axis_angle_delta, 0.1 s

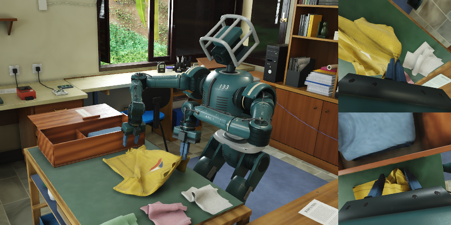R 462 -225 66, 1 -31 -95, -100 0 -1, 54. L 417 148 131, 17 6 -98, -34 94 0, 3. Base. Camera 1235 1148 764, -56 -76 -32, -81 58 3

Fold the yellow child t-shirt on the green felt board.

right position: 0.0 -0.4 -1.2; rotation: -0.64 -0.76 -0.12 0.1
left position: 0.0 0.2 0.0; rotation: 0.96 0.29 -0.02 0.4; gripper: 0.2
